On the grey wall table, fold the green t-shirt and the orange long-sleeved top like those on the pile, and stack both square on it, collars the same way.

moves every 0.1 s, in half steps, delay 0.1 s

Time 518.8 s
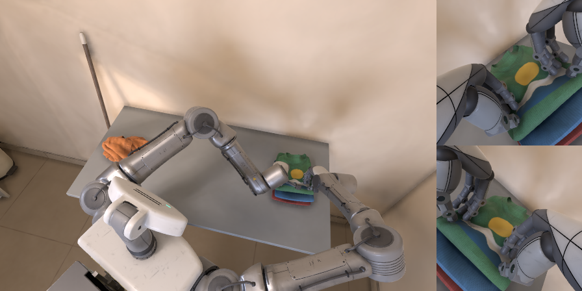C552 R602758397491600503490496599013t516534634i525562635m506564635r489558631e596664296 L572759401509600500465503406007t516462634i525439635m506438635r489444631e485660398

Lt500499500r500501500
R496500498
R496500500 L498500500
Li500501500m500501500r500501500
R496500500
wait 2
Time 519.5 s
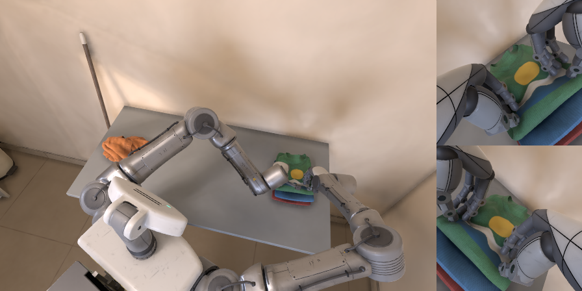C552 R602759397491600503490496599012t516534634i525562635m506564635r489558631e596664296 L572759401509600500465503406004t517461634i525441635m506440635r489446631e485661398

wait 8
L496500498
R496500496 L496500496
R496500494 L496500494
R496500494 L496500492
R494500494 L496500492
R494500494 L496500492
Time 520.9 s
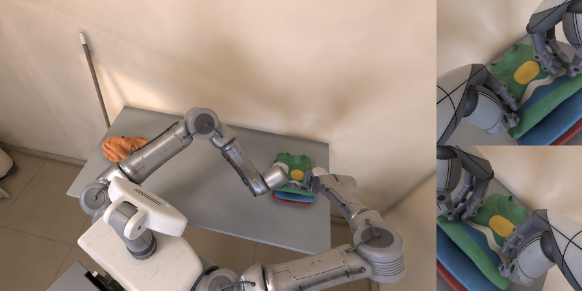C552 R602759396491600503490496599012t516534634i525562635m506564635r489558631e596664296 L572759400509600500465503406004t517460634i525441635m506440635r489446631e486661398

R494500494 L496498494
R494500494 L496498494
R494498494 L496500494
R496500492 L496502492
hold
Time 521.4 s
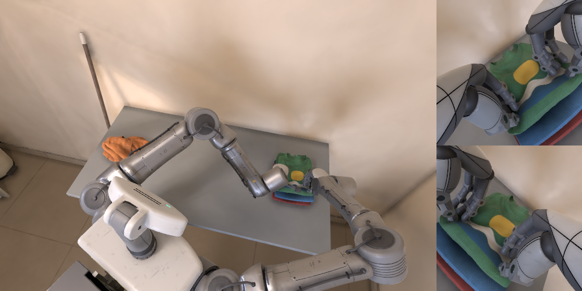C552 R601759395491600503490496599013t516534634i525562635m506564635r489558631e596663295 L572760399509600500465503406004t517460634i525441635m506440635r489446631e486661397

R496500496 L498500496
hold
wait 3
R496500502 L498498502
R498500504 L498498506
R498500506 L498500508
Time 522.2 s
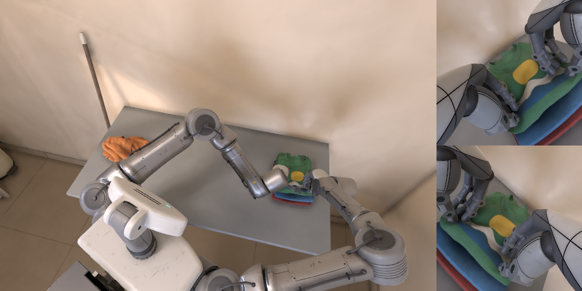C552 R601760394491600503490496599013t516534634i525562635m506564635r489558631e596663295 L572760398509600500465503406004t517460634i525441635m506440635r489446631e486661397

R498500506 L498500508r500501500
R496500506 L498500508t500499500
R496498508 L500500508
R498498508 L500500508
R498500508 L498500508
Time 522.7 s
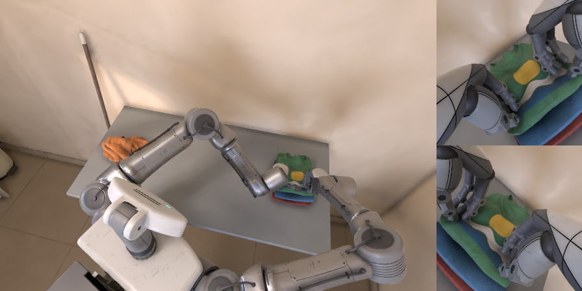C552 R601760395491600503490496599013t516533634i525562635m506563635r489558631e596664296 L572760400509600500465503406004t517461634i525441635m506441635r489446631e486661398

R498500508 L498500508
L498500508
hold
hold
Lm500501500
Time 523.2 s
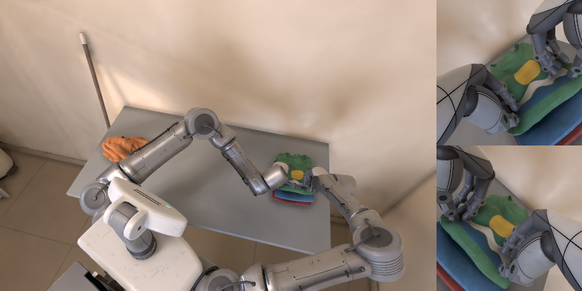C552 R602760397491600503490496599013t516533634i525562635m506563635r489558631e596665297 L572760402509600500465503406003t517461635i525441635m506441635r489446631e485662399

hold
Li500501500
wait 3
R496496502 L498496500i500499500m500499500
R496492502i500502501m500502501r500503500 L498492500r500498500
R496488500t500498501i500507501m500506501r500509500 L498490500t500502500i500494501m500494501r500491500
R496486500t500500501i500506500m500505500r500509500 L496486500t500499500i500496501m500496501
R496474500t499497500i500508500m500507500r500509500 L496476500t499503500i500494501m500494501r500491500
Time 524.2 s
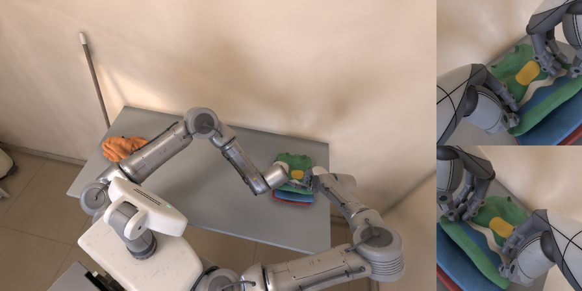C552 R602759397491600503490496599017t516532634i525565636m506566636r489563631e596664296 L572759402509600500465503406006t517462635i525440635m506439635r489442631e485661399

R498464500t500501500i500502500m500501500r500504500 L498466498t500501500i500499500m500499500r500497500
R506460502498506500500t500497500i500504500m500503500r500505500 L502468494508498498500t499504500i500496500m500496500r500495500
R516464503494510502500t500499500i500501500m500501500r500502500 L509476488514498497500t500500499i500500499m500500499r500499500
R522468503492512502500t499496500i500504500m500504500r500504500 L513484485518498495500t500503500i500496500m500497500r500496500
R522468505492512500500t500499500i500501500m500501500r500501500 L513486487518496495500t500501500i500499500m500499500r500499500e524500461
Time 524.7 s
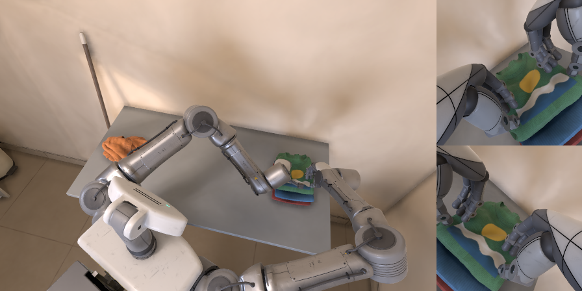C552 R604751398490600502494498600024t515531634i525571635m506571635r489571631e595661295 L574753401510599505466508406013t516464634i525435636m506435635r489434631e486658396

R522468505492514500500t500497500i500503500m500503500r500503500 L513486487518496495500t499504500i500495500m500496500r500496500
R518470505492512500500e491486519 L511486487516498497500t499507500i500493500m500493500r500494500
R510478503496508500500e493492518 L507490490t498509500i500490500m500490500r500491500e510530505
L500496496504500498500t498510500i500490500m500490500r500490500e496556542
Lm500493500e489572557
